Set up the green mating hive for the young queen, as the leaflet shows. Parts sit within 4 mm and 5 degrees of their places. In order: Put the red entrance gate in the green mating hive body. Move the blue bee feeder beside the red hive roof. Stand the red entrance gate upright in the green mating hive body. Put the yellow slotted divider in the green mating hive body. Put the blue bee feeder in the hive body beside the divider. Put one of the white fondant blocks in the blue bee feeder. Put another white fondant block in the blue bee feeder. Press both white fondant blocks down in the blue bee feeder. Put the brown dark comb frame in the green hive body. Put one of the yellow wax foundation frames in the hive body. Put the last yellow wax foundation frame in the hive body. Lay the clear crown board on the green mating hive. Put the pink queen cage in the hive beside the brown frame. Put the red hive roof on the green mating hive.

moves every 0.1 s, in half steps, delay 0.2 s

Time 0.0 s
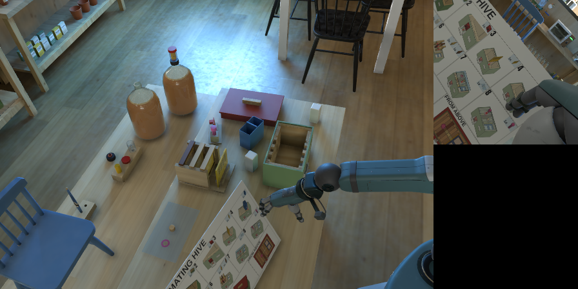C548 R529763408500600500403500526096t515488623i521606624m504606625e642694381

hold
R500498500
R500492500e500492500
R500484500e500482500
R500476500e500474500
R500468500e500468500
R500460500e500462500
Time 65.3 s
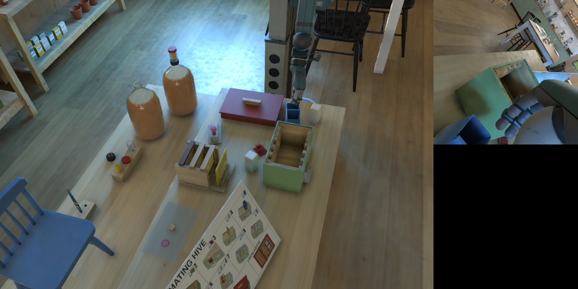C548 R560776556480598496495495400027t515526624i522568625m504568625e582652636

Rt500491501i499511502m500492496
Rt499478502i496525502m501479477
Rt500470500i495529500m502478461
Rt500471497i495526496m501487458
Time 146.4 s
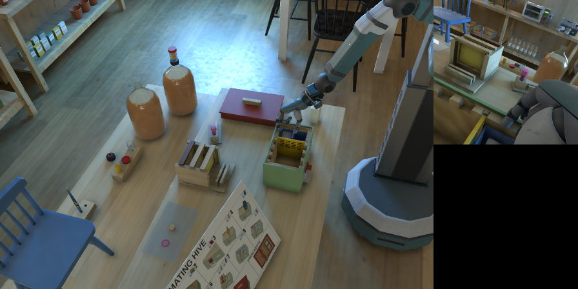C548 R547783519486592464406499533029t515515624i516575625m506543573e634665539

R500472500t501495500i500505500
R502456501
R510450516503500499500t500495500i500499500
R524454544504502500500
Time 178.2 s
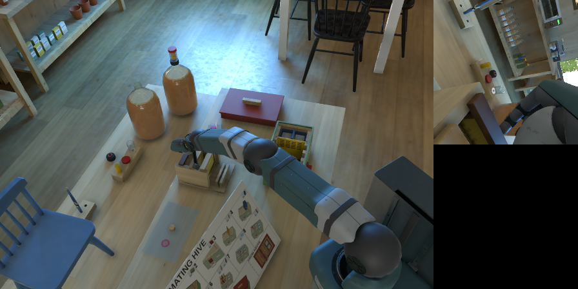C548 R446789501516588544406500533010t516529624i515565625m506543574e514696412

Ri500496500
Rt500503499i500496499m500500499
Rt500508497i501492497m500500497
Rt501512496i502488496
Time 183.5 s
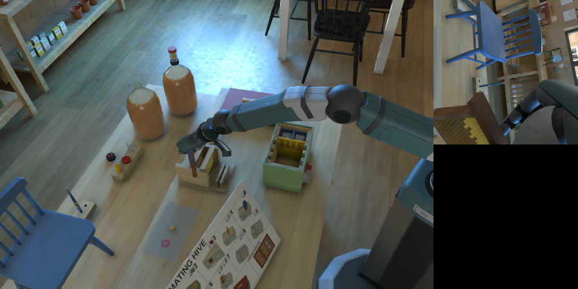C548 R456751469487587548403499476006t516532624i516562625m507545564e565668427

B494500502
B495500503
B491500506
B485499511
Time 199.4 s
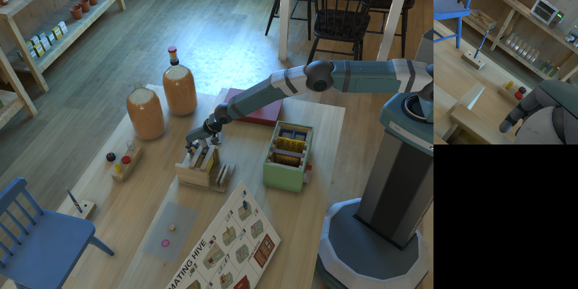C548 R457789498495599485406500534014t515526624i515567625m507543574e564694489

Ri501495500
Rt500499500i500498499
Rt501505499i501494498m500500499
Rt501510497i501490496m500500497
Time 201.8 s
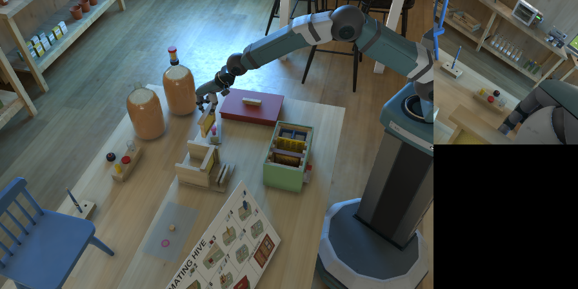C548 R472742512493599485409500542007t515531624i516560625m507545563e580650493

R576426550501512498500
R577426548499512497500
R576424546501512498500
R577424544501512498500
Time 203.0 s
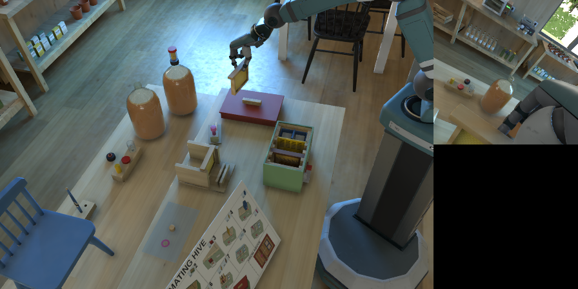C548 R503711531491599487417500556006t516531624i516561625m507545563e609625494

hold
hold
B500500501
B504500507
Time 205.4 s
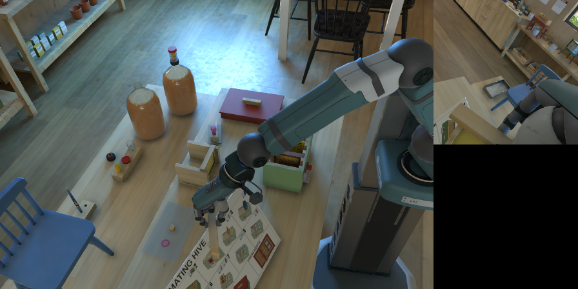C548 R480711373501599485400500494006t516532624i516562626m507545563e586625408

B550498442
B558497432
R499500502 B563496425
R499500502 B565496424
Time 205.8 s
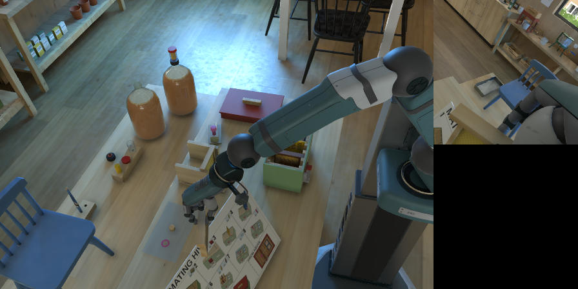C548 R471711375499599484400500504006t516532624i516562626m507545563e581625399

B564496425
B561496430
B553496438
B543497451
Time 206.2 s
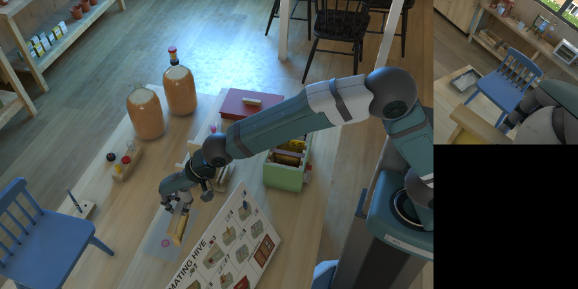C548 R456711384496599485403500525006t516532624i516562626m507545563e568625385

B530498466
R504498502 B516499483
B505499492
R502498501 B502499493
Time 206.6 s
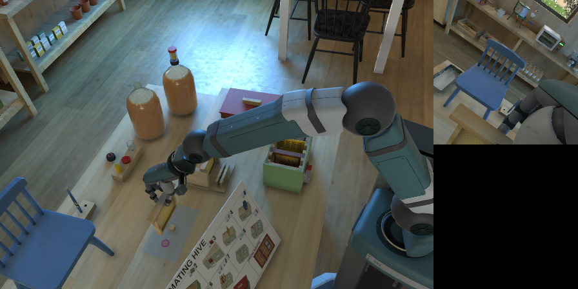C548 R445711392494599486408500539006t516532624i516562626m507545563e557625377

B505499485
B509499475
R497502497 B512499467
R501500503 B515499459
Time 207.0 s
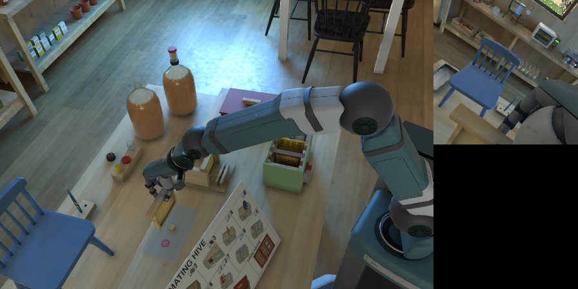C548 R445711396493599485409500542006t516532624i516562626m507545563e556625376

B517498451
B519498444
B521498438
B524498434
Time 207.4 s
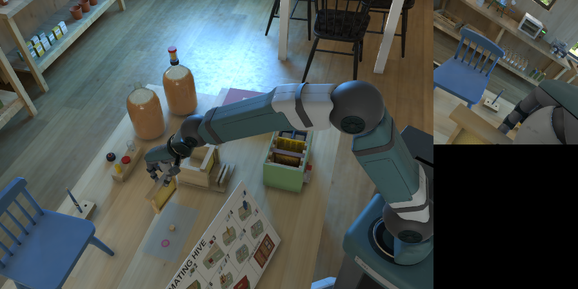C548 R444711410492599486415500552006t516532624i516562626m507545563e552625378

B526498428
R499500502 B527497424
B528497420
B528497418
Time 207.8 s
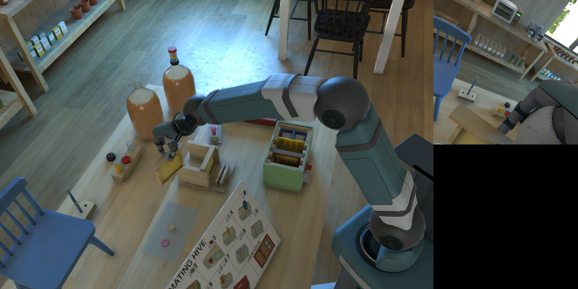C548 R447711434489599488426500568006t516532624i516562626m507545563e546625382

B529497417
B529497415
B530497416
B529497416
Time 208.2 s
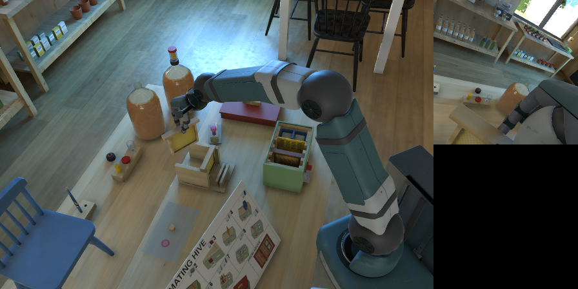C548 R457711462487599491445500583006t516532624i516562626m507545563e540625388

R502500501 B529497417
B527497419
B527497423
R500500500 B525497429
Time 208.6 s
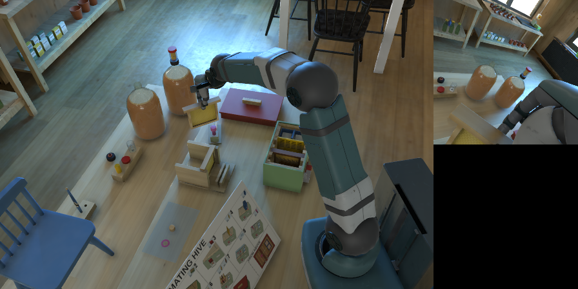C548 R473711488485599495467500594006t516532624i516562626m507545563e536625395

B523497435
B521498440
B519498446
R500500500 B517498453
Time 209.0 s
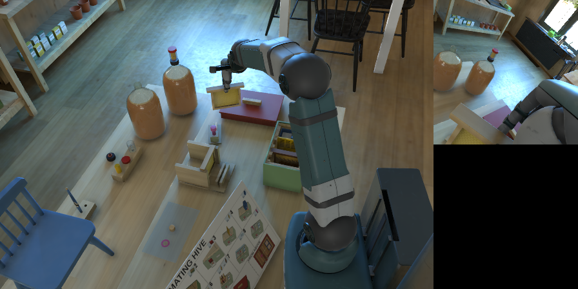C548 R492711507484599498488500599006t516532624i516562626m507545563e534625402

R498500499 B514498460
B511498468
B508498475
R501498498 B506499482
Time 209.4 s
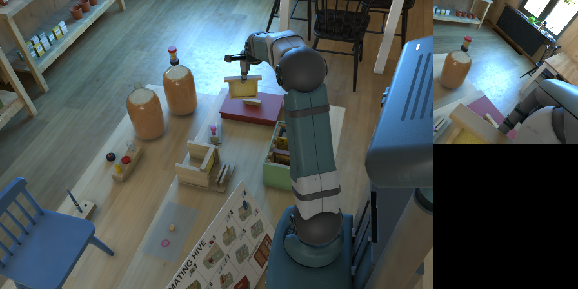C548 R507711517484599500503500600006t516532624i516562626m507545563e533625407

R498498499 B503499490
R498500499
hold
R503500499500500500500
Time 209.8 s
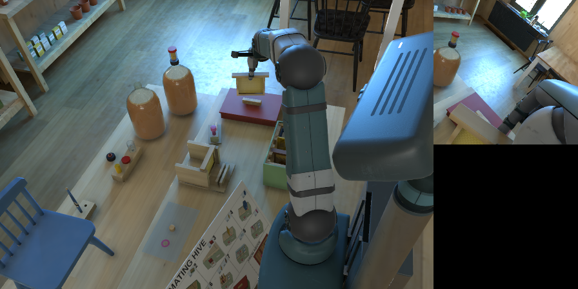C548 R512711520484599501508500600006t516532624i516562626m507545563e532625409

hold
hold
hold
hold
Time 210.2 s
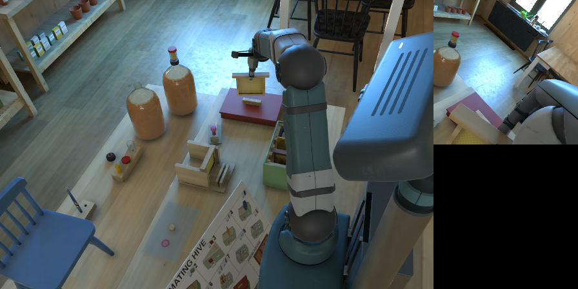C548 R513711519484599501508500600006t516532624i516562626m507545563e533625409

hold
hold
R529528489500504500500 B500500500
R557558477500510500500
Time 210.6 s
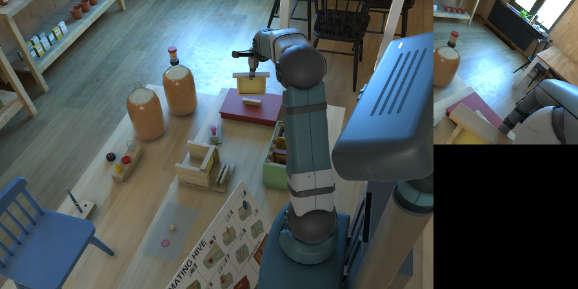C548 R513711520484599501508500600006t516532624i516562626m507545563e533625409

R571574471500512500500
R571574469500514500500
R570574466500514500500
R569574465500512500500
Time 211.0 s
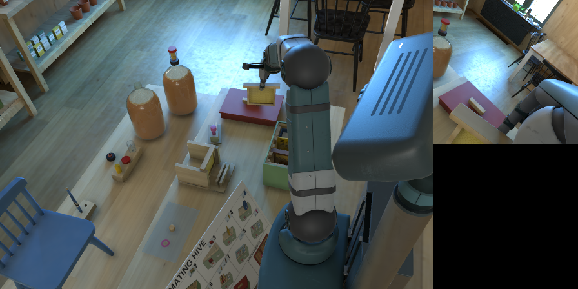C548 R524722515484599503515500599006t516532624i516562626m507545563e535625409

R568574463500512500500
R568574463500512500500
R564574461500514500500t502512496
R559574463500512500500
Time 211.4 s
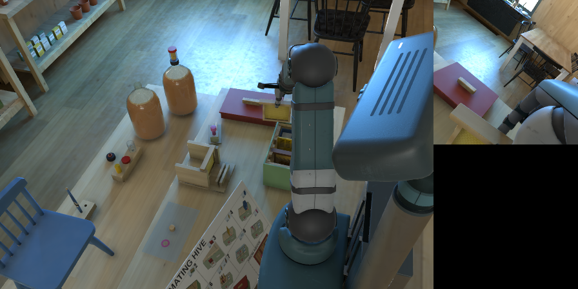C548 R537738508484599504524500597006t516532624i516562626m507545563e539626412

R544568472500508500500
R529560480501506498500
R515546491
R506532496
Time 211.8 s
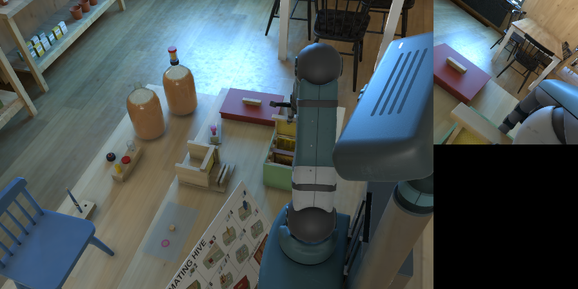C548 R547752502485599505532500595006t516532624i516562626m507545563e543630417

R503516499
hold
hold
hold
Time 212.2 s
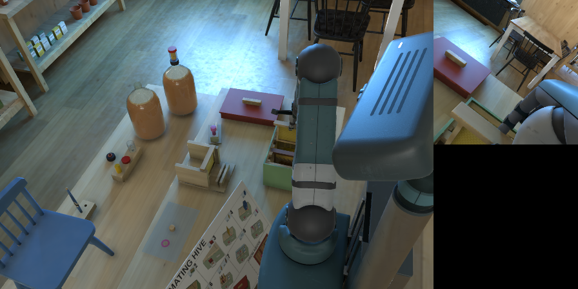C548 R549758501485599506532499595006t517532624i516562626m507545563e545633421

hold
hold
R499500502
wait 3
R498506499
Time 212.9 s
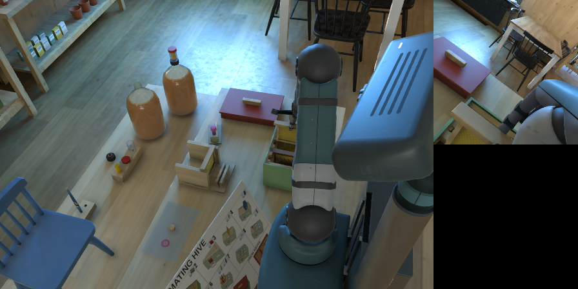C548 R549758501485599506532499595006t517532624i516562626m507545563e545634421

R499510497503498499500
R499512497
R498512499503498499500
R498514499
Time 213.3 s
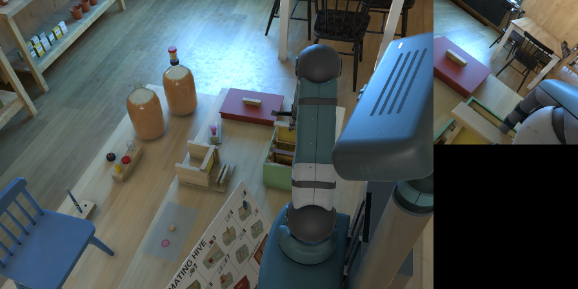C548 R548760501486599507532498595006t517532624i516562626m507545563e545634422

R500516500
R500522500
R500530500
R501542498
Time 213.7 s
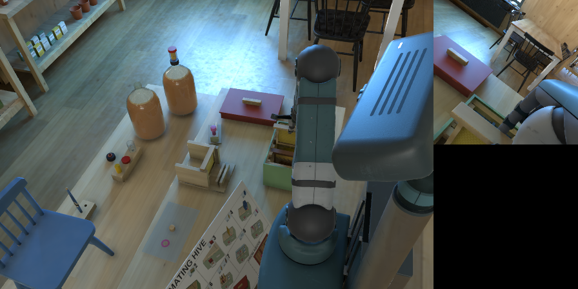C548 R548763501486599507531497595006t517532624i516562626m507545563e545636424

R500552500
R500556500
R500556500
R501550498
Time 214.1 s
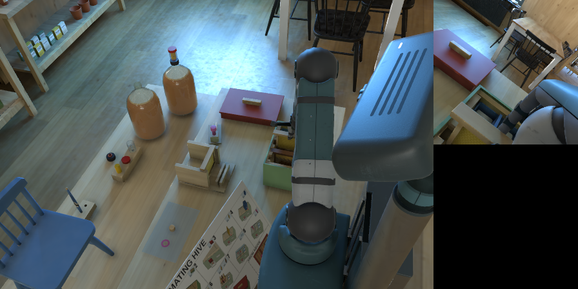C548 R548772501486599507531498595006t517532624i516562626m507545563e545641429

R501542498
R500530500
R500522500
R500518500
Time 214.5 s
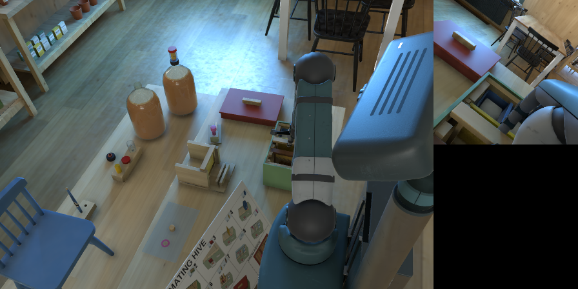C548 R548782501486599507531497595006t517532624i516562626m507545563e546649435

R501516498t500511497i501487496
R501512498
R500504500
hold
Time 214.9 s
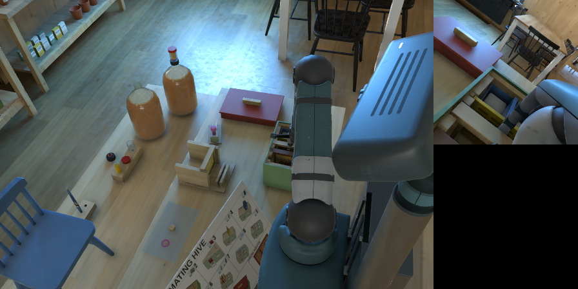C548 R548785501486599507531497595006t516532624i515562626m507545563e546652437

hold
Rt500506498i501493498
Rt500499500i500499500
Rt500498500i500502500
Rt500496500i500504500
hold
Rt500498500
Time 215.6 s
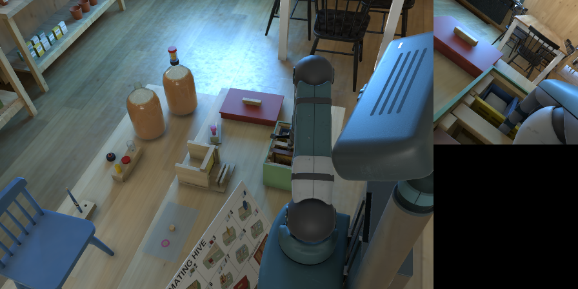C548 R548786501486599507531497595009t516530624i515563626m507545563e546652438

Ri500502500m500499505
Rm500499506
R500494500m500500506
R500484500m500500502
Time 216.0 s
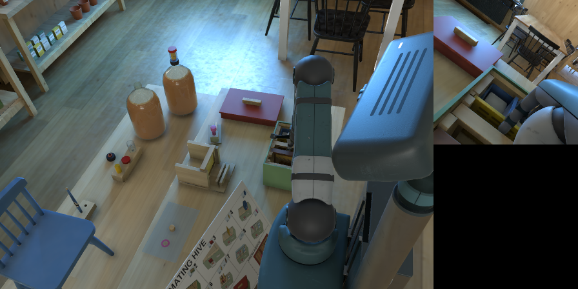C548 R548786501486599507531497595013t516527624i515566626m507544564e546652438

R500468500t500498500i500501499m499500502
R498452499500498500500m499500502
R484444501500492496500i500501500
R462448507501480489500m500500502
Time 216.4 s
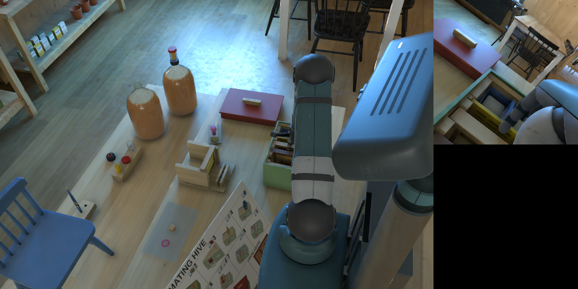C548 R548782501486599507531497595013t516527624i515567625m507544569e546650436

R445464510502470486500m500500502
R433484511504464482500m500500502
R430496510504464482500m500500502
R429502507504464482500m500500502
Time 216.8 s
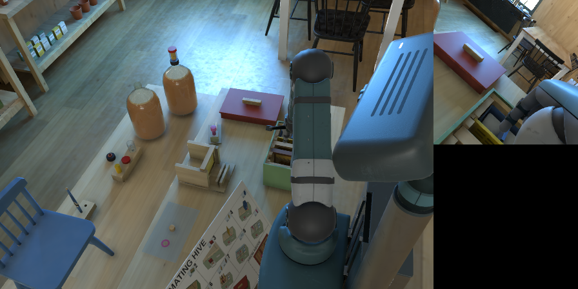C548 R542772502491599507519495598016t515525624i515569625m506544571e542643431

R429500505504464482500
R428500504506464483500
R427500502506464483500
R428502500507464484500
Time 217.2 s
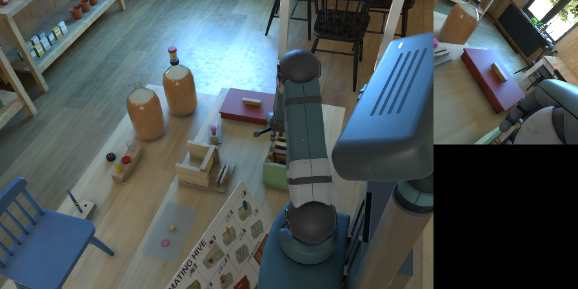C548 R529772503503600509492491599015t515526624i515569626m506543574e535643431

R427500497507466484500
R427500495507464484500
R426502493508464482500
R427502491508464482500
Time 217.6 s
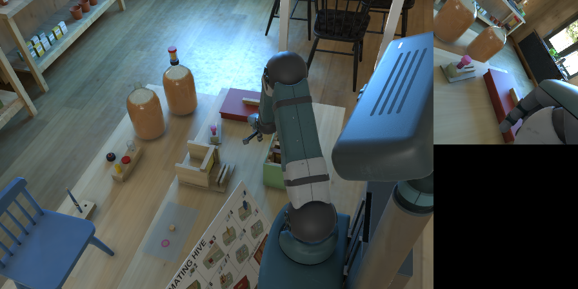C548 R515772504512598516466489593015t515526624i515569626m506543574e528644431

R426502488510466483500
R427502486510466483500
R428502485510466483500
R427500482510466483500
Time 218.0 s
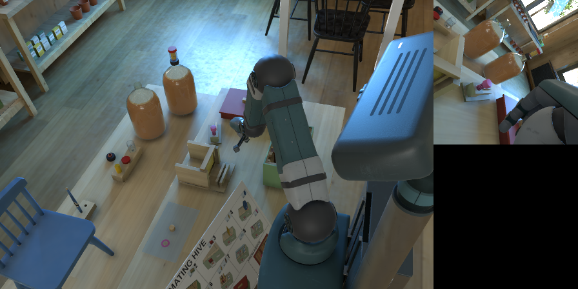C548 R501772503520595526442490581015t515526624i515569626m506543574e520645430

R428502480512466483500
R429502478512466483500
R429502478512466483500
R428502474514466484500
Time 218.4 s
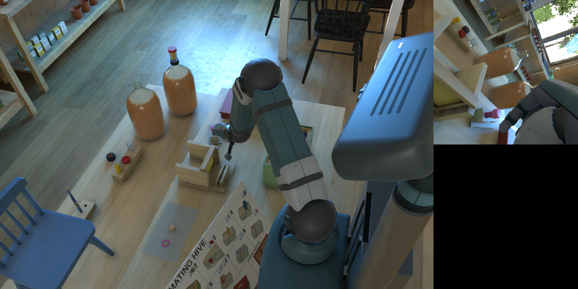C548 R486772500523589539423493563015t515526624i515569626m506543574e513646429

R433512474514468484500
R439532474513470486500
R454534481509478489500
R476522489
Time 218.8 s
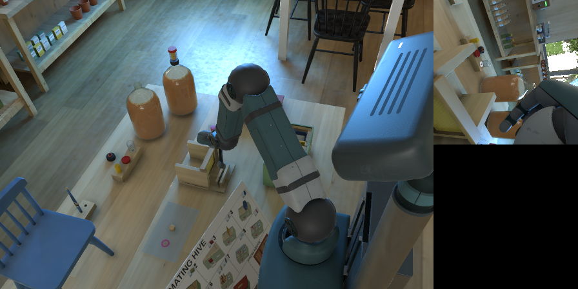C548 R473773495523582552409498542015t515526624i515569626m506543574e505648427

hold
hold
hold
R500524500502500501500
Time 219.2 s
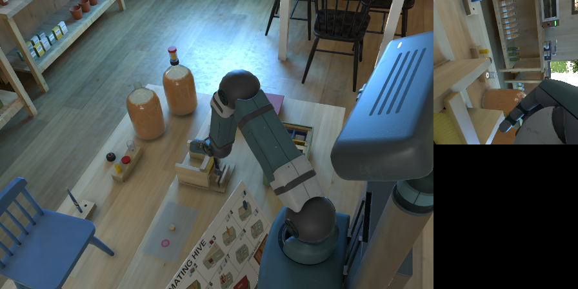C548 R467778493521579558406501533015t515526624i515569626m506543574e501652428

R500548500
R500552500
R500536500
R501524498
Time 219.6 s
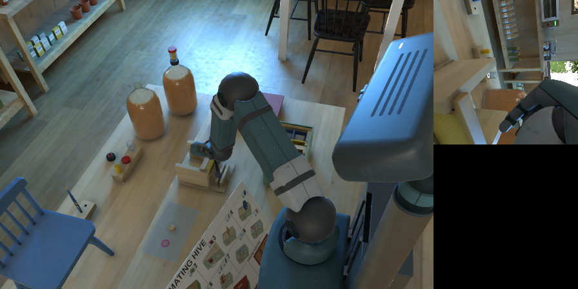C548 R467782493521578558406500533015t515526624i515569626m506543574e500656430

R500516500
R500510500
hold
hold
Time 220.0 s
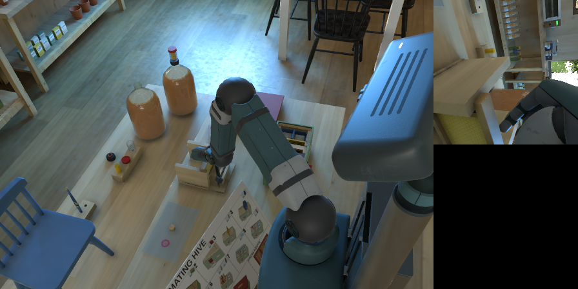C548 R467788493521578559406500533015t515525624i515569626m506543574e498661432

hold
Rt500504500i500495500
hold
Ri500495500
Rt500503500i500494500
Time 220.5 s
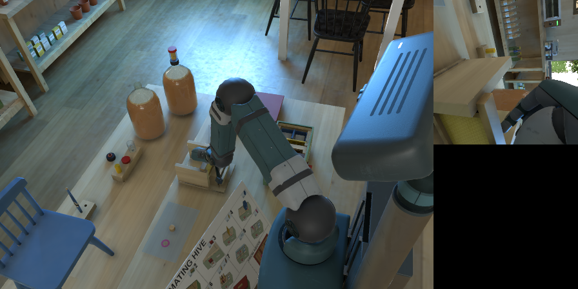C548 R467789493521578558406500533013t515527624i515567626m506543574e498661432

Rt499503500i500494500
Ri500496500
Rt500503499i501495498
Rt501508498i501491497m500500497
